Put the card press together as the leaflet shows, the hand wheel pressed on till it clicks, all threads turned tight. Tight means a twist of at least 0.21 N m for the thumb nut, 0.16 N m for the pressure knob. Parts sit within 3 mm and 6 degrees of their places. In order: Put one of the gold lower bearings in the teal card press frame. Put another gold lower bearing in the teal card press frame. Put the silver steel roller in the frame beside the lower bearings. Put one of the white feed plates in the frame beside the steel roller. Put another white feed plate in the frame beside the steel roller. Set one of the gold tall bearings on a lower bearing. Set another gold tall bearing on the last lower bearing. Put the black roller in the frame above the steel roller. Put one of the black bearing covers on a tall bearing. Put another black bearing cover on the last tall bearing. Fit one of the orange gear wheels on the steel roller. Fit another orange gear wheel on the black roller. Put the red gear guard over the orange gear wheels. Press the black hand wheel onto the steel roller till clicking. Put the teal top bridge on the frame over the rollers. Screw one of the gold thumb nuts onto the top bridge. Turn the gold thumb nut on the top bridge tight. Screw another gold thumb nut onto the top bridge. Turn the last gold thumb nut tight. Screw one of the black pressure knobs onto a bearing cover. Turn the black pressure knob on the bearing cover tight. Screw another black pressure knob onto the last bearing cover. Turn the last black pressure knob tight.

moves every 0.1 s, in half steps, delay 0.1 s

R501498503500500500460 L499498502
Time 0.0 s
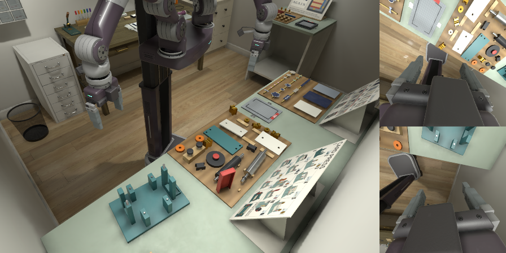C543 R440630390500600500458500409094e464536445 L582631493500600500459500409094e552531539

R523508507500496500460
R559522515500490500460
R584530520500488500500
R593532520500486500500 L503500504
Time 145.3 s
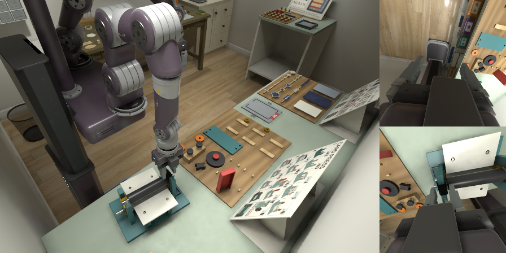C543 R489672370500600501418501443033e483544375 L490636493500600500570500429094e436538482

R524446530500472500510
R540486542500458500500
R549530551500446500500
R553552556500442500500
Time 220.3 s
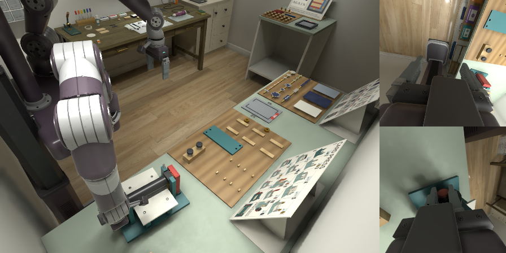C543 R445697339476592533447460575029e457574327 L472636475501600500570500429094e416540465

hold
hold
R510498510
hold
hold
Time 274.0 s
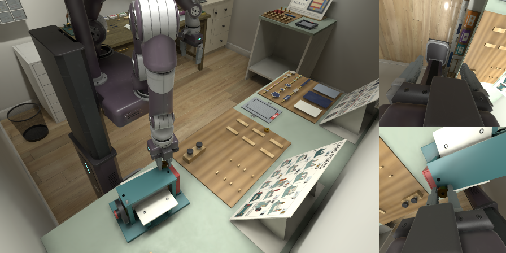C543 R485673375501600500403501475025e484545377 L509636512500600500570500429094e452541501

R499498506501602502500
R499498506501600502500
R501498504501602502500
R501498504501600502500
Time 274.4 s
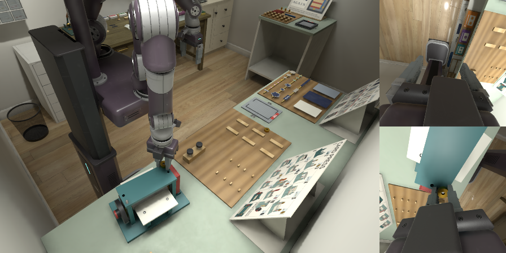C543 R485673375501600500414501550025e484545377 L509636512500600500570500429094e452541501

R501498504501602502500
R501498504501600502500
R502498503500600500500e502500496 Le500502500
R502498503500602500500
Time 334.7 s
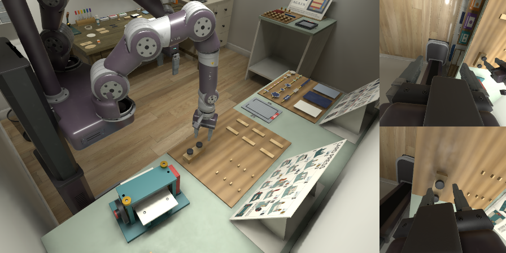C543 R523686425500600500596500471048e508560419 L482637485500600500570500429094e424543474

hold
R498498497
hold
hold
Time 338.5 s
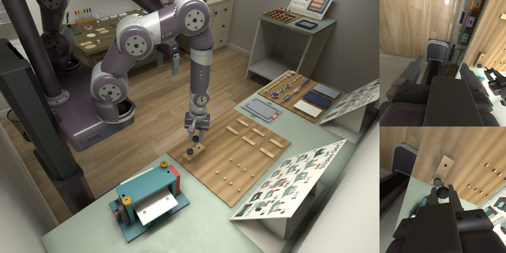C543 R513677410502600500600498495028e501550408 L482637485500600500570500429094e423544474

R453448425500464503500
R453448425500464500500
R455446424500464500500
R456446426501464502500
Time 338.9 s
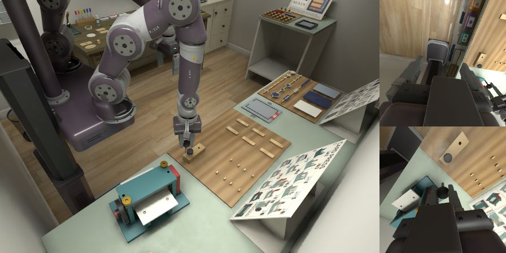C543 R501665392502600501597498526028e494539394 L482637485500600500570500429094e423544474

R456446426500466503500
R458444425500466500500e364470470 Le499504498
R453450425500466503500
R453468442506466501500
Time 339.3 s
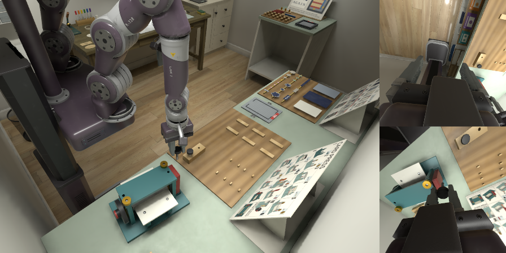C543 R494657377501600500589499546028e474532385 L482637485500600500570500429094e423545474

R464498454502474499500
R484532472498486501500
R497540490
R502526499
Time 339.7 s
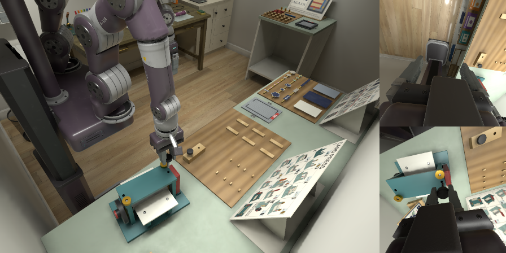C543 R490661371501600501582499557028e474535379 L482637485500600500570500429094e423545474

hold
hold
hold
hold
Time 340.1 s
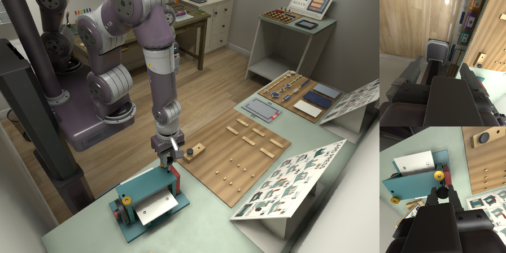C543 R489661371501600501582499557028e475536379 L482637485500600500570500429094e423545474

hold
R500500500
R501500502
R498498501
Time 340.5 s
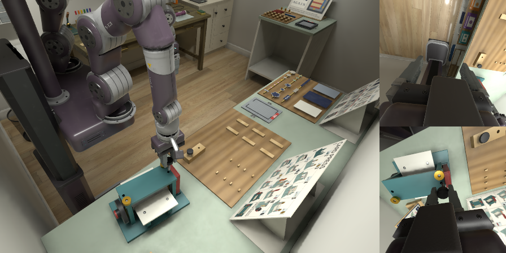C543 R490662371501600501582499557028e475536378 L482637485500600500570500429094e423545474

hold
hold
hold
hold
R496498498
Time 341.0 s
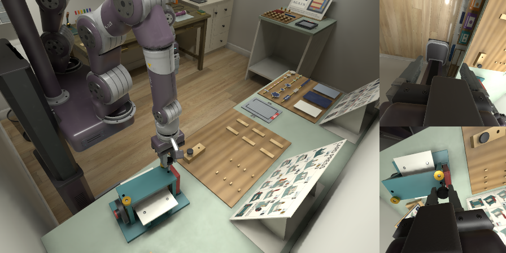C543 R490662371501600501582499557028e475536378 L482637485500600500570500429094e423545474

R494500495498500501500
R494500495
R496500495
R497502500
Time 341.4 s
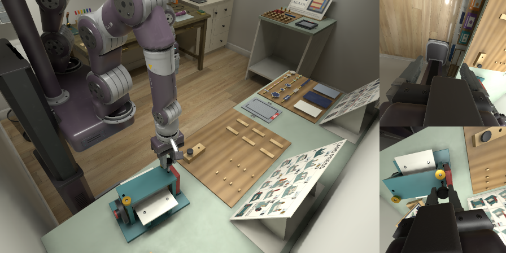C543 R489662369500600501582499557028e476536377 L482637485500600500570500429094e423545474

R497506502
R498506501
R497506500
R497508500
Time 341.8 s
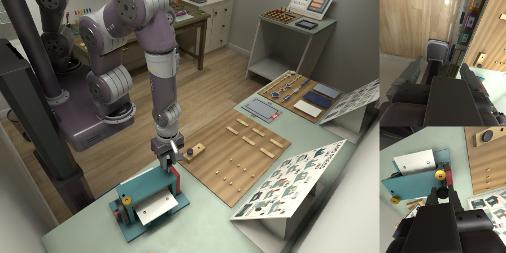C543 R489664370500600501582500557028e477537377 L482637485500600500570500429094e423545474

R498508501
R498506501
R497508500
R497508500
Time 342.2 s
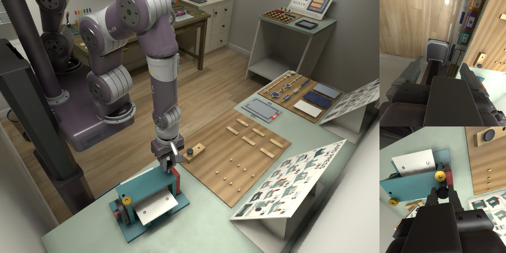C543 R489666370500600500582500557028e478539376 L482637485500600500570500429094e423545474

R498506501
R497498500
hold
hold
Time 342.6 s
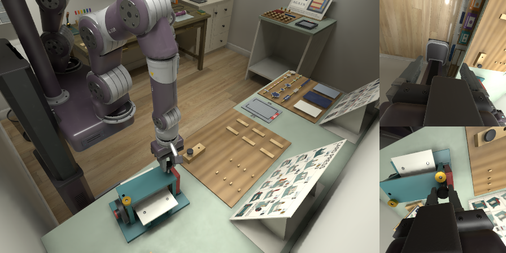C543 R489666370500600500582500557028e479540376 L482637485500600500570500429094e423545474

hold
hold
hold
R500498500500546500500e500498500
R500498500500592500500
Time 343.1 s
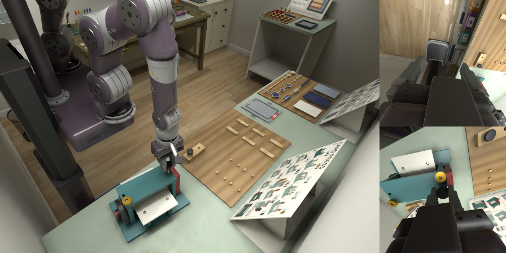C543 R489666370500600501585500552028e479540376 L482637485500600500570500429094e423545474

R500498500500606500500
R500498500500608500500
R500498500500608500500
R498498501500608500500
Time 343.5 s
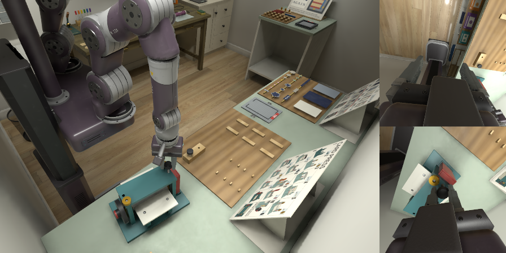C543 R489667370501600500593500464028e480540375 L482637485500600500570500429094e423545474

R498498501500606500500
R498498501501608502500
R500498503503606500500
R500498503503604500500
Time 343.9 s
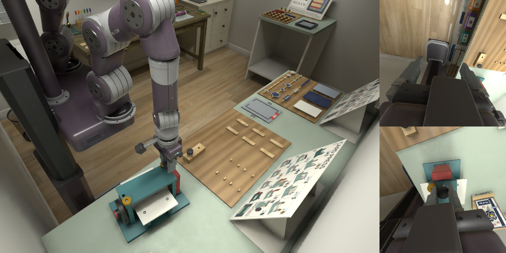C543 R489667369501600499537499407028e480540375 L482637485500600500570500429094e423545474

R501498502503606500500
R502498503504606499500
R502498503504606499500
R502498503504606499500
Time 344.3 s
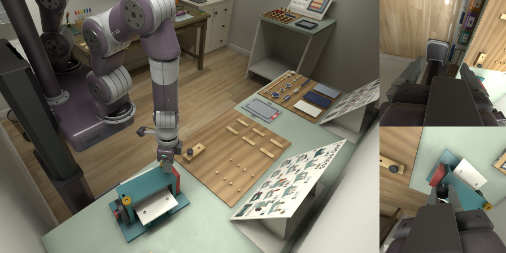C543 R489667369500600499466499406028e481540375 L482636485500600500570500429094e423545474

R502498503503604498500
R505498504505606496500
R505498504505606496500
R505498504504606495500
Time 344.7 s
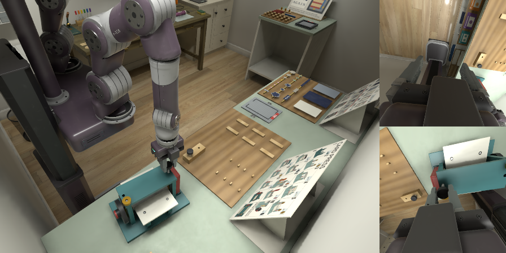C543 R488667369499600499404499471028e481540374 L482636485500600500570500429094e423545474

R507498503504604495500
R507498503504604495500
R508498501502606496500
R508498501502608496500
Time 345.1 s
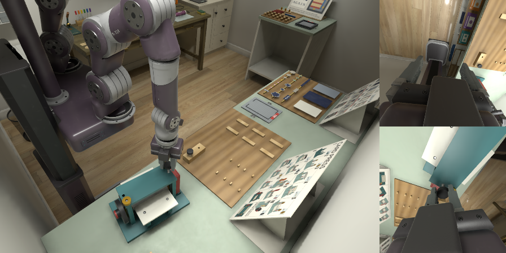C543 R488667369499600500413499550028e481540374 L482636485501600500570500429094e423545474

R510498500502608496500
R510498500502604496500
R510498500502604496500
R512498499502606496500
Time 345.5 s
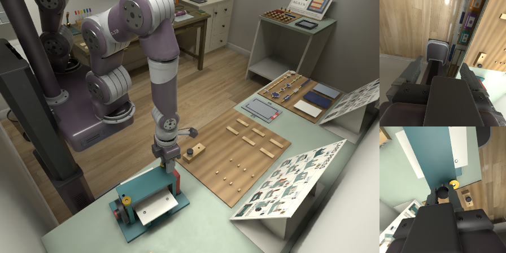C543 R488667370499600500479500598028e480540375 L482636485501600500570500429094e423545474

R512498499502604496500
R512500499502598496511
R510500497502560496500
R502500499503512498500
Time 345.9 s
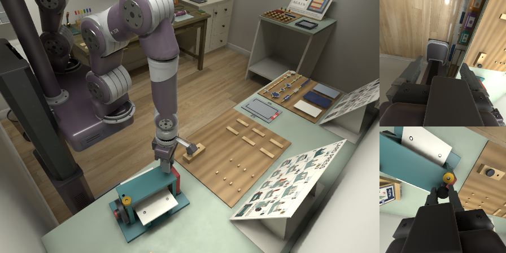C543 R489667370500600500544500590039e481540375 L482637485500600500570500429094e423545474

R498498501502458499500
R497498502499416498500
R495498504497400500500
R495498504497400500500
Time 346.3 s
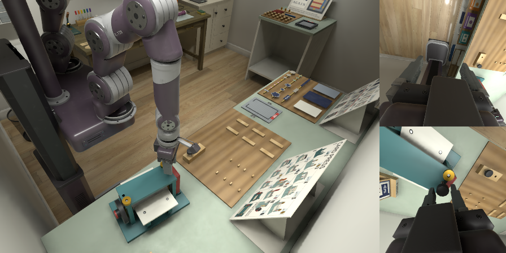C543 R490667369501600500504500600039e481540374 L482637485500600500570500429094e423545474

R498498501497398500500
R497500500498398501500
R496500501500400500500
R497498502499402498500
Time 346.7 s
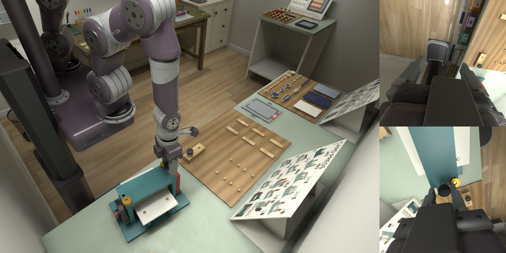C543 R489667369500600500432500573039e481540374 L482637485500600500570500429094e423545474

R497498502497400500500
R496498501497400500500
R496498501500400500500
R496500501500400500500
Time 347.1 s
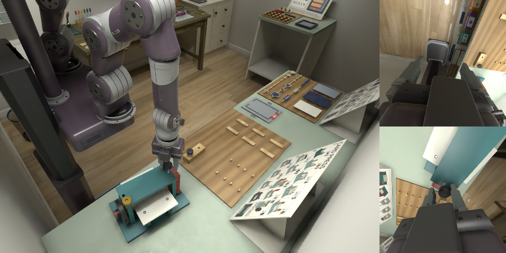C543 R489667369501600500400501493039e481540374 L482637485500600500570500429094e423545474

R496500501497400500500
R497498502497402500500
R497498502498400501500
R496498501500400500500
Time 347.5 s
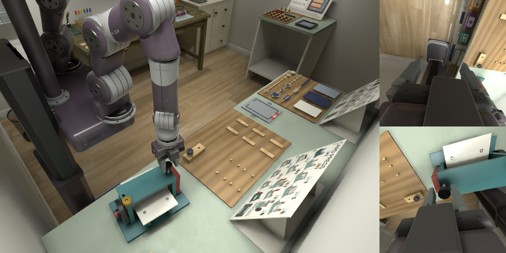C543 R489667369500600500434500425039e481540374 L482637485500600500570500429094e423545474

R496500501499400498500
R497500500499400498500
R496498501497400500500
R496498501497400500500
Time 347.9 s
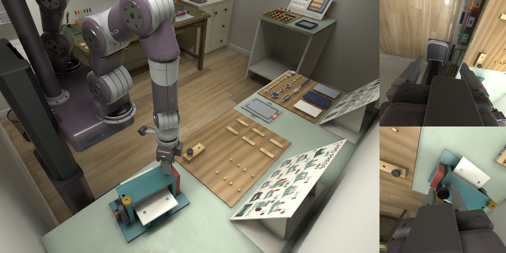C543 R489667369501600500497500400039e480540375 L482637485500600500570500429094e423545474

R496498501500400500500
R496498501500402500500
R496498498497402500500
R497500500497400500500
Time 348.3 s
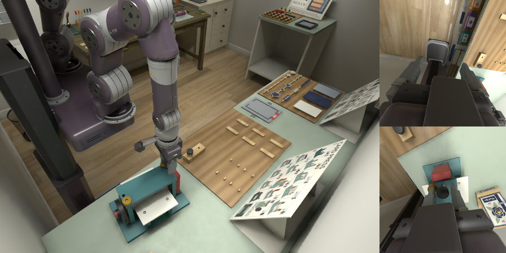C543 R489667369501600500568500427039e479540375 L482637485500600500570500429094e423545474

R498500501500400500500e490504507 Le500498500
R497498500500400500500
R496498501499400498500
R496498501499408498500
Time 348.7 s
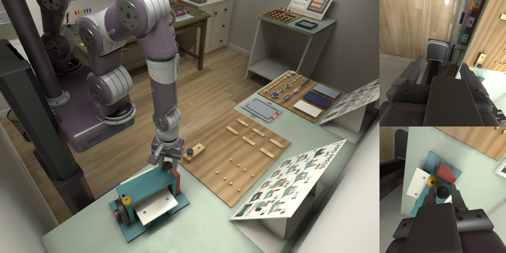C543 R489667369500600500600500497039e477540377 L482637485500600500570500429094e423544474

R498498501500444500500
R500498500502482499500
hold
hold
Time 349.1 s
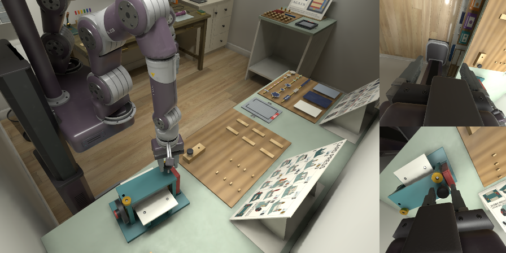C543 R489667369501600500595499532039e477541377 L482637485500600500570500429094e423544474

hold
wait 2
R496498501
R494498502
hold
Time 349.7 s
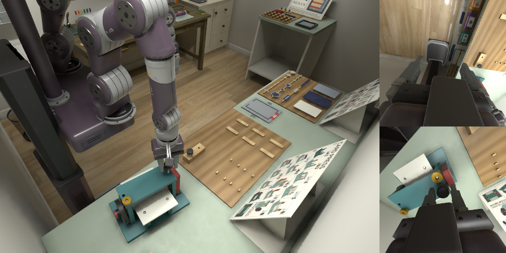C543 R489667369501600500595499531039e476540377 L482637485500600500570500429094e423544474

hold
R498498501
hold
R498498501500500500461
hold
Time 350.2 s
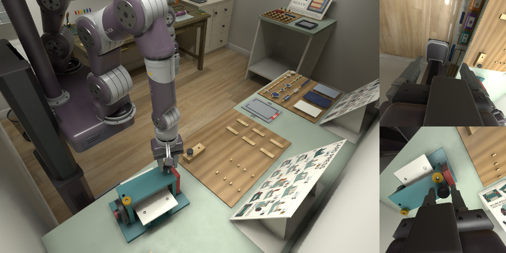C543 R489667369501600500595499531028e476540377 L482637485500600500570500429094e423544474

R496498501500522500500
R496498501500564500500
R496498501501594502500
R496500501501602502500
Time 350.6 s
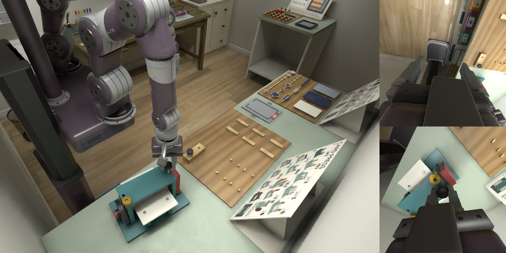C543 R489667369501600500599499489028e478540376 L482637485500600500570500429094e423544474

R497500502501600502500
R497500502501600502500
R497500502501600502500
R497500502501600502500
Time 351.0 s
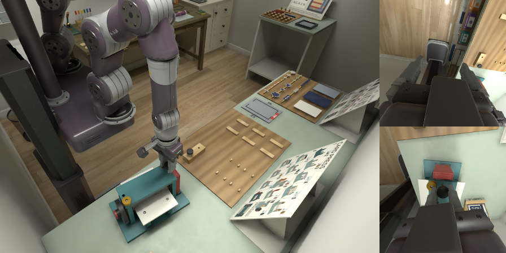C543 R489667369501600499555499416028e480540375 L482637485500600500570500429094e423544474

R498500504503600500500
R500500503503600500500
R500500503503598500500
R500500503504600499500
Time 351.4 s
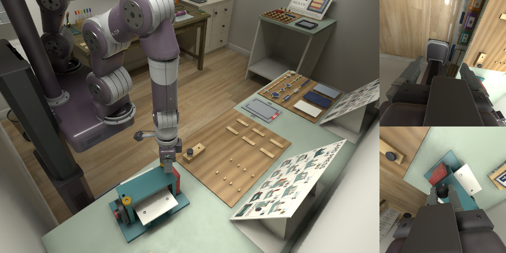C543 R489667369500600498490499401028e480540375 L482637485500600500570500429094e423544474

R501500504504600499500
R502500503504600499500
R502500503506600498500
R502500503505598496500
